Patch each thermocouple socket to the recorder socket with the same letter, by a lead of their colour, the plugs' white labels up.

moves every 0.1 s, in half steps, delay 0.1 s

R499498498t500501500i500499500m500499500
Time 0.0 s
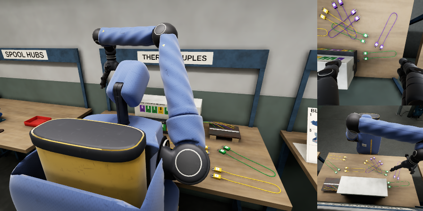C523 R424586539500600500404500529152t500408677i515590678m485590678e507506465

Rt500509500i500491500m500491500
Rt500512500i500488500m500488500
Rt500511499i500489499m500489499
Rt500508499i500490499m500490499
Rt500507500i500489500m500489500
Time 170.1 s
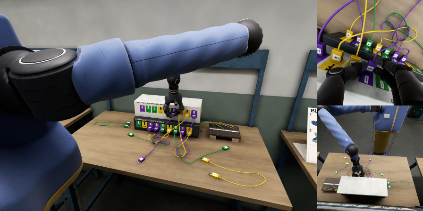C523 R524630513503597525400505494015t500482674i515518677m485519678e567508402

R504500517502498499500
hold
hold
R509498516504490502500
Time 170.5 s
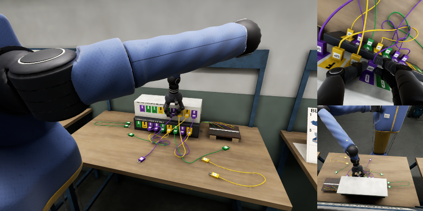C523 R524630514503597525400505493015t500482674i515519677m485520678e567508403

R514498520503480505500
hold
R509500520
R506500520499492503500
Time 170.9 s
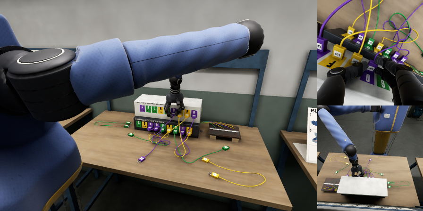C523 R525630514500596527401504487014t500484673i515520677m485521678e568509401

Rt500521490i500476491
hold
Rt500520490i500477491m500475490
hold
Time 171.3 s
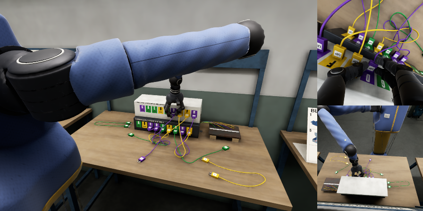C523 R525630514500596527401504487014t500485673i515521677m485522678e568509401

R505500514t500517492i500479493m500478491
R502500503t500507497i500489496m500487495
R499500498t500494502i500499500m500498499
Rt500490503i500503501m500502500
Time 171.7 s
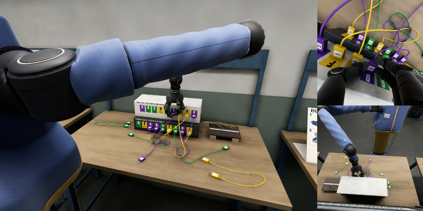C523 R525629514500596527401504487015t500484674i515521677m485522678e569509400

R498496501t500489503m500503499
R498488501498494501500t500488503i500501500
R497482492t500483504i500504500m500504500
R494474477t500482503
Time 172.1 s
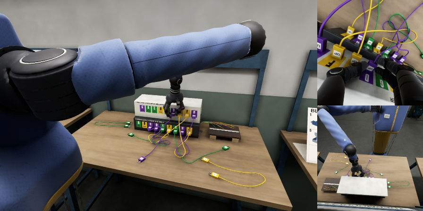C523 R524629514499596527401503485021t500481675i515525678m485524678e569509400

R489468452t500483503i500504500e514486464
R482462425t500485503i500501500m500501500e520486447
R473454405498502501500t500489502i500499500e524486432
R466448395498506501500t500503500e521488432
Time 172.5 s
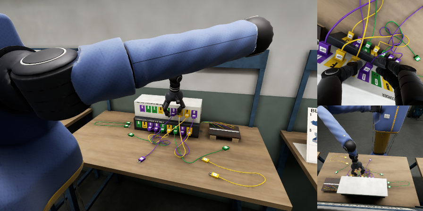C523 R522624505499596527401503484040t500465678i515529678m485527678e572506392

R490460402496516501500t500508499e521494432
R538482422493528500500t500509499e520504435
R581504441491538501500t500505499e520514435
R607512455490544502500e518520441
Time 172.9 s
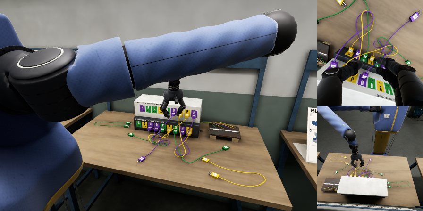C523 R522616486501597525400503495036t500469678i515527678m485527678e576504377

R616514461491548504500e513520449
R616512464491550504500e511516456
R616512464491552504500e510516459
R614512465491554504500e507516471
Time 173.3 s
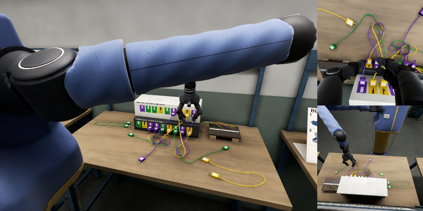C523 R546620477505598518404500528034t500471677i515527678m485527678e579508365

R615512466491554504500e506514474
R617512465492554506500e506518474
R620512466495552506500e506520477
R618514467495548506500e504518485
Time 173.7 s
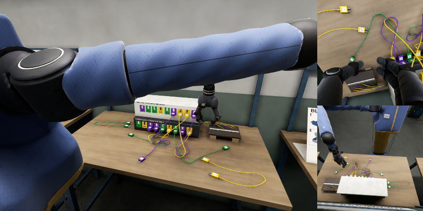C523 R571623470506599509422498563034t500471677i515527678m485527678e581511358

R612514483496546505500e501510504
R602518507498542504500e497508534
R572542523497532502500e494512551
R536582524498522501500e494530555
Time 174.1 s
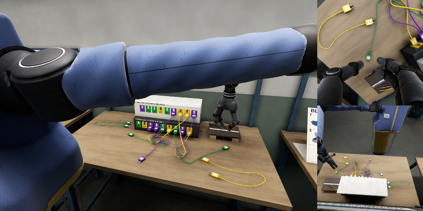C523 R595627466502600505448497585034t500471677i515527678m485527678e581513358

R507604514500512500500e496542547
R497596507e497538531
R494578502e497532527
R493552500
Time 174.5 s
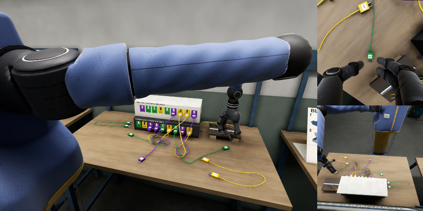C523 R601646470501600503458498591034t500471677i515527678m485527678e580519367

R493526500
hold
hold
R497496499
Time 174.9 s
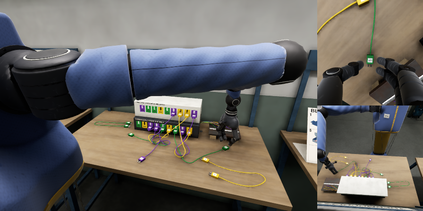C523 R600654470502600504457497590034t500471677i515527678m485527678e580522369

hold
hold
hold
R496494498
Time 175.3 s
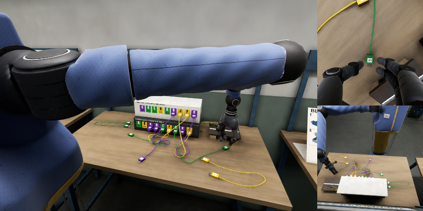C523 R600654470502600504457497590034t500471677i515527678m485527678e580522369

R498494497
hold
hold
hold
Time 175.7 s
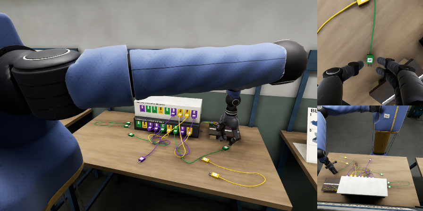C523 R600654470502600504457497590034t500471677i515527678m485527678e580522368

R497512499
R498528501
R498538501
R497538502
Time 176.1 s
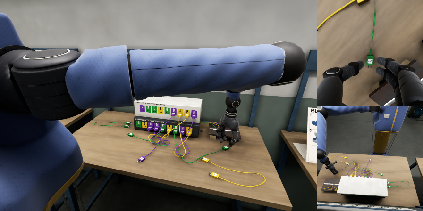C523 R601657470502600504457497590034t500471677i515527678m485527678e580523370

R497532499
R499522498t500505500i500495500m500496500
R499512498t500506500i500494500m500495500
R497506499t500506500i500494500m500495500
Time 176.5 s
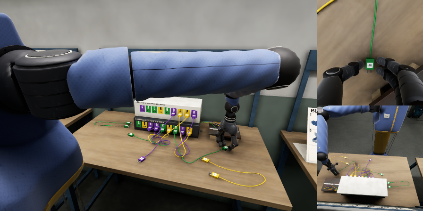C523 R601665470502600504457497590032t500472677i515526678m485527678e580527372

Rt500506500i500494500m500495500
Rt500503500i500499500m500499500
Rt500510497i500493498m500494498
Rt500520492i500486494m500487495
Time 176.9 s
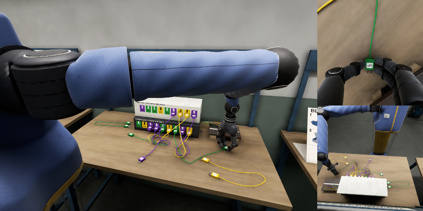C523 R601665470502600503457498590023t500475677i515521679m485521678e579527373

Rt500526488i500481492m500481493
Rm500483493
Rt500525489i500481492m500482493
Rt500526489i500480492m500481493
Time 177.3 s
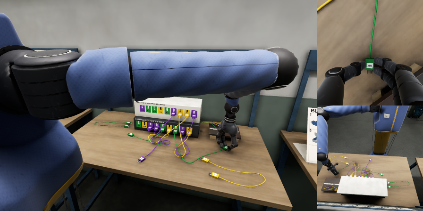C523 R601665470502600503457498590019t500478676i515519678m485519677e579527373

R496500501
R496490501e499494503
R497474499502498499500
R496444498500494500500
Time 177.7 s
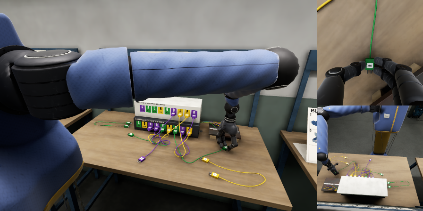C523 R601665470502600504457498590019t500478676i515519678m485520677e579526373

R495416496500490500500
R489394498500486500500
R479386505500482500500t500524490m500482493e501462484
R460386513500480500500e498456494
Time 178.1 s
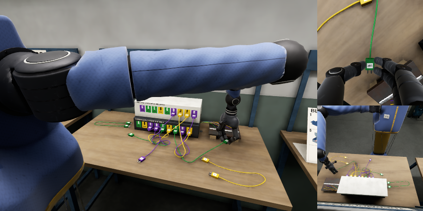C523 R600650470502600504451497587019t500478676i515519678m485520677e580520368

R440398519500478500500e496462505
R416418526498476501500i500481493e494472516
R402438531498476501500t500523490e492476530
R392458534498474501500e489476540
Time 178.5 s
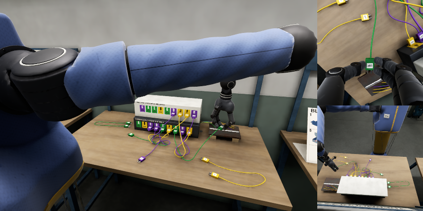C523 R589629474501600506438497578019t500478676i515519678m485520677e580512366

R386470535500472500500i500481492m500483493
R384478537500472500500
R385482534498474501500
R383484535499474503500e482486559
